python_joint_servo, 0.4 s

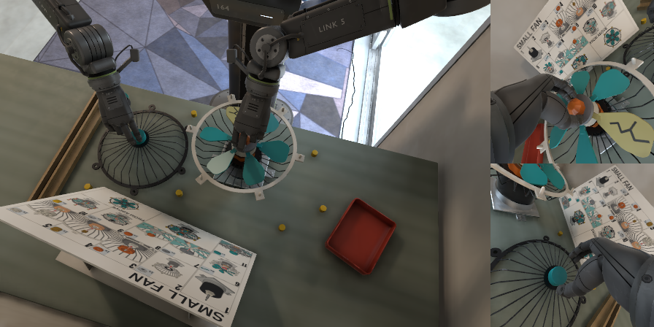R joints 106 65 -114 122 74 -44 28, 479 -192 101, 0 0 -100, 81 58 0, 55, tips 12 5 104, 20 73 106, 5 73 105, -8 34 56, -18 33 50. L joints 131 32 -127 127 70 -57 94, 463 82 160, -2 1 -100, -99 11 2, 31, tips 11 -18 104, 20 -62 105, 5 -62 105, -8 -34 51, -18 -33 46. Torso joints 646. Base. Camera 793 145 732, -42 -7 -90, -25 97 4
right.servo_j([1.854, 1.136, -1.994, 2.133, 1.284, -0.773, 0.497])
right.gripper.move(0.055)
right.move_thumb(0.012, 0.005, 0.104)
right.move_index(0.020, 0.073, 0.106)
right.move_middle(0.005, 0.073, 0.105)
right.move_ring(-0.008, 0.034, 0.056)
right.move_little(-0.018, 0.033, 0.050)
left.servo_j([2.279, 0.559, -2.221, 2.218, 1.221, -0.992, 1.639])
left.gripper.move(0.031)
left.move_thumb(0.011, -0.018, 0.104)
left.move_index(0.020, -0.062, 0.105)
left.move_middle(0.005, -0.062, 0.105)
left.move_ring(-0.008, -0.034, 0.051)
left.move_little(-0.018, -0.033, 0.046)
torso.move(0.646)
base.move(0.000, 0.000, 0.000)

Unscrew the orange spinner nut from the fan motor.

right.servo_j([1.855, 1.136, -1.994, 2.132, 1.286, -0.774, 0.496])
right.move_middle(0.005, 0.074, 0.105)
right.move_little(-0.017, 0.033, 0.050)
left.servo_j([2.044, 0.828, -2.033, 2.043, 1.793, -0.694, 0.021])
left.gripper.move(0.034)
left.move_thumb(0.012, -0.016, 0.104)
left.move_middle(0.005, -0.063, 0.105)
left.move_ring(-0.008, -0.034, 0.053)
left.move_little(-0.018, -0.033, 0.047)
